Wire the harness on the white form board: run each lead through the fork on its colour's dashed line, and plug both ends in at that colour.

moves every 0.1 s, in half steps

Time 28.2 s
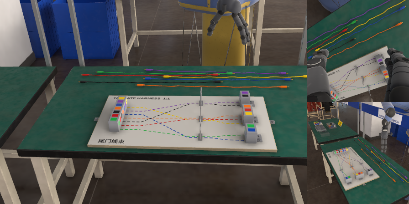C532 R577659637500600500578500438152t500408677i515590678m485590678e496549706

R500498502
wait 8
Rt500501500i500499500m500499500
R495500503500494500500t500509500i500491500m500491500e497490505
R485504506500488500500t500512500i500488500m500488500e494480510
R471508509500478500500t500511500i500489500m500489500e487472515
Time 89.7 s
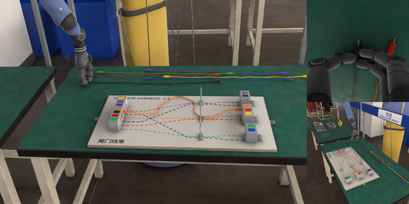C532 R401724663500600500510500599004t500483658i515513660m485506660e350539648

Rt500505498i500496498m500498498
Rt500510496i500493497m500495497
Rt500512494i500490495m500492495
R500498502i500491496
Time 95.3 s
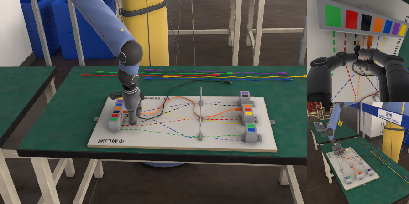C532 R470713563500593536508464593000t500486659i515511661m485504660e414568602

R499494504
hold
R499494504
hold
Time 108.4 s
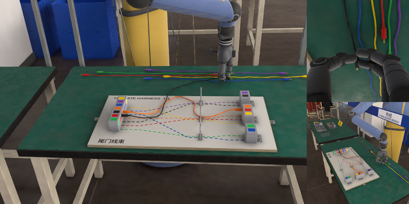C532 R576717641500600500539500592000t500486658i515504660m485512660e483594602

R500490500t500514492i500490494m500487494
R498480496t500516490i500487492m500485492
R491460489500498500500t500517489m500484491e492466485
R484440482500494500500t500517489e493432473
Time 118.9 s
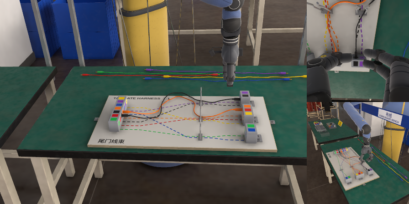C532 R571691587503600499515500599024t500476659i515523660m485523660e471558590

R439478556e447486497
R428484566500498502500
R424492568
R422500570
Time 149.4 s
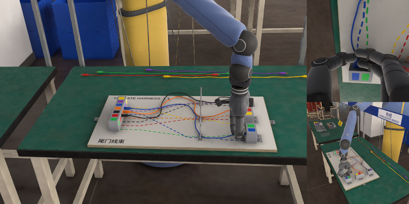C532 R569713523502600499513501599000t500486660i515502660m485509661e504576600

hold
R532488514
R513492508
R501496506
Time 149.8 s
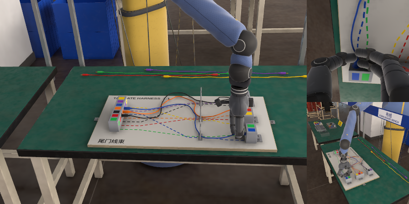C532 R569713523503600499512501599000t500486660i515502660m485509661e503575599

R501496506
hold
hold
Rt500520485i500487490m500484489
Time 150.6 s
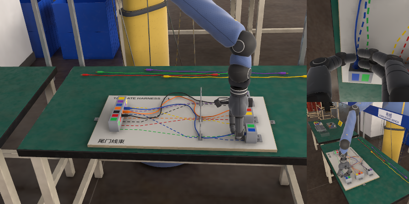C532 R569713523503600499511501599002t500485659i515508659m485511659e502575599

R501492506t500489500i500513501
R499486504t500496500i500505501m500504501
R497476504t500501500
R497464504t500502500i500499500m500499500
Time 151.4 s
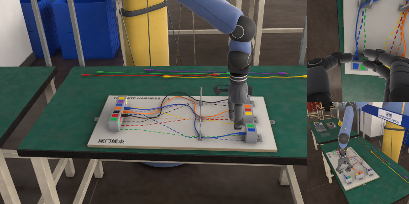C532 R567700523502600499512501599024t500476658i515523660m485523660e493565594

R491456505
R493478505
hold
R500496504
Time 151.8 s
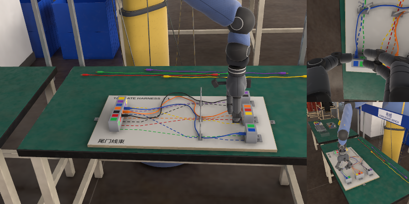C532 R565693524502600500512500599024t500476658i515523660m485523660e490562593

hold
hold
hold
hold
R499494506
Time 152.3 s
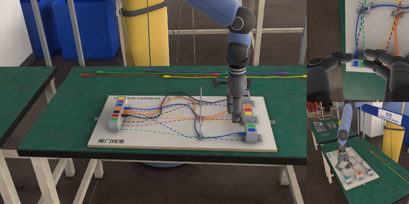C532 R565693524502600500512500599024t500476658i515523660m485523660e490562593

hold
hold
hold
R489490511
R479482523
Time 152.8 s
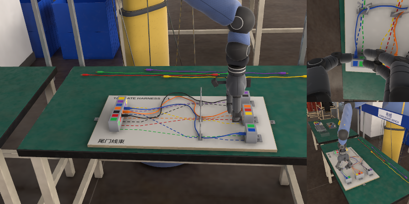C532 R565693524501600500512500599024t500476658i515523660m485523660e488561593

R459476541e438478488
R441478560
R430484569
R427492574
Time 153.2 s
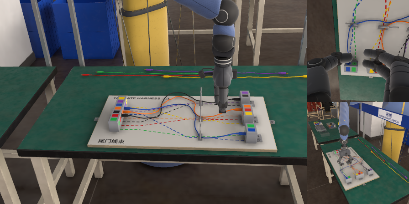C532 R553688536501600499512501599024t500476658i515523660m485523660e468555590

R427498576
R425500576502500502500
R425498576e418494506
R425496576
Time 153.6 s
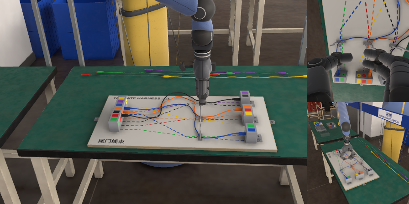C532 R537688552501600499512501599024t500476658i515523660m485523660e446553591

R423496576
R423498576
R425500574e420498520
R425498574e424494522
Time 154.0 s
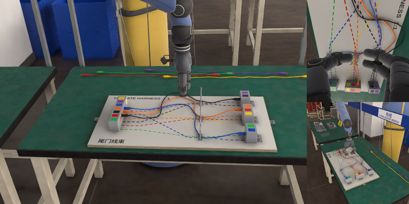C532 R520689568501600499512501599024t500476658i515523660m485523660e426552595

R425496576e426494523
R425498576
R425498574
R425498574
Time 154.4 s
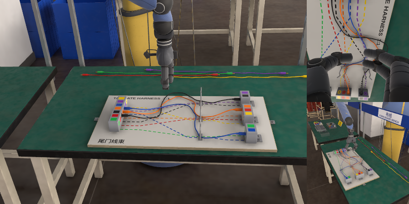C532 R503688584501600499512501599024t500476658i515523660m485523660e408551601

R425498576
R427498576e428494537
R427496574e430488539
R427496574
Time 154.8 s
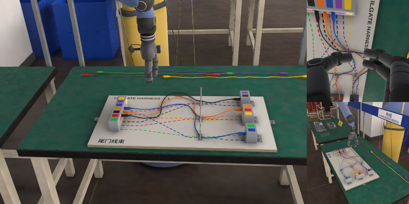C532 R488689598501600499512501599024t500476658i515523660m485523660e392550610

R425498576
R425498574
R427500574
R427502574
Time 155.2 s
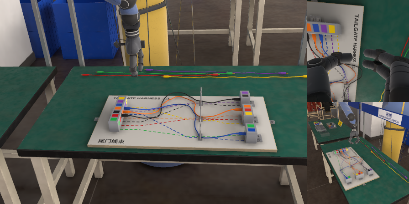C532 R470689616501600499512501599024t500476658i515523660m485523660e375548621

R427508574502502502500
R429514573
R429518573
R427518574
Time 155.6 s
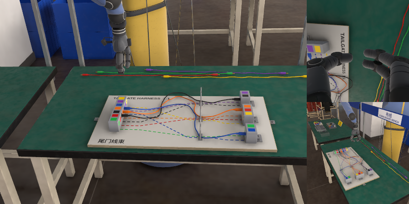C532 R454692632500600500513500599024t500476658i515523660m485523660e363546633

R427518574
R426518572
R427518574e446476569
R428518571
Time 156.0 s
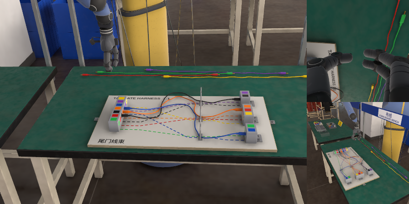C532 R437697647500600500513500599024t500476658i515523660m485523660e352541645

R427520576
R425518576
R427518574
R426518572e467470557
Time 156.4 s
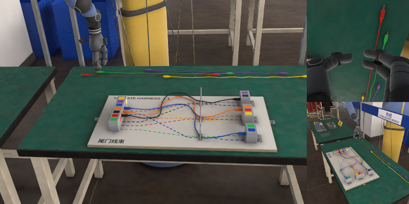C532 R421702663500600500513500599024t500476658i515523660m485523660e344535657

R428518571e470474554
R432520569e479478541
R441526560e490488519
R451528546e503494494
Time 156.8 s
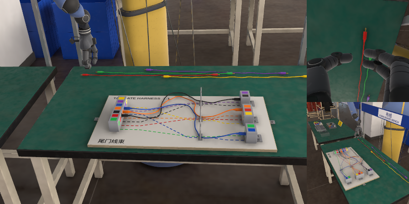C532 R406707678500600500513500599024t500476658i515523660m485523660e340531665

R468524532e513502476
R480518521e513506476
R493510509e508506485
Re503504496
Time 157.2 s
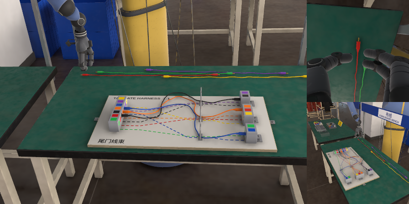C532 R401712683500600500512500599024t500476658i515523660m485523660e342532661

hold
hold
hold
hold
hold
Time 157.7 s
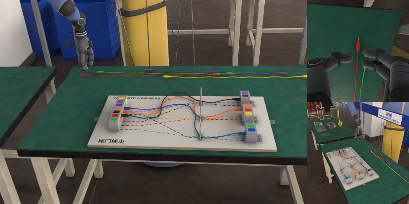C532 R401712683500600500513500599024t500476658i515523660m485523660e342532661

R504500500
R506500499
hold
hold
hold
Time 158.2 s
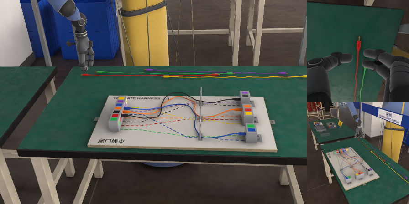C532 R401712682500600500513500599024t500476658i515523660m485523660e342533660

R500512502e515512476
R498528500e528522452
R496538500e532534448
R498538500e532538450
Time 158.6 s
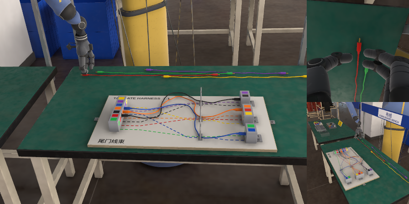C532 R401717682500600500513500599024t500476658i515523660m485523660e347537652

R500532502498502500500
R500522504
R500514504
R500510504
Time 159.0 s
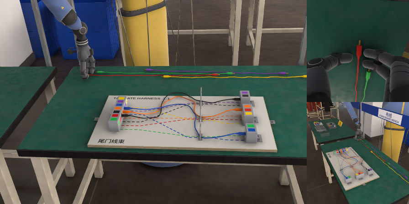C532 R401724682500600499514501599024t500476658i515523660m485523660e352543646

R500506502
hold
hold
Rt500504501i500496501m500496501
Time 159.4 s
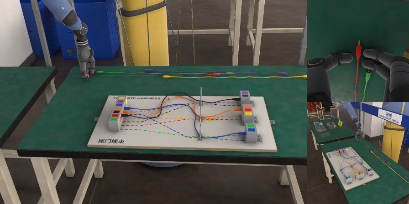C532 R401724682500600499513501599023t500476658i515522659m485522659e352543645

hold
Ri500496501m500496501
Rt500503501i500496501m500496501
Ri500496501m500496501
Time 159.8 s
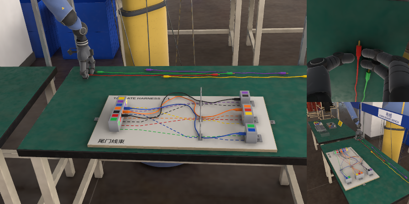C532 R401724682500600499513501599014t500480658i515517660m485517660e352543645

Rt500503500i500496500m500496500
Rt500503500i500495500m500495500
Rt500504500m500496500
Ri500496501m500496501
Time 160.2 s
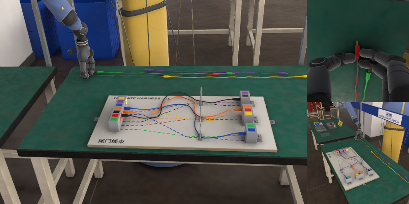C532 R401724682500600499513501599006t500484658i515513659m485512659e352543645

Rt500498501i500501501m500496501
Rm500496501
Rm500496501
Rm500496501
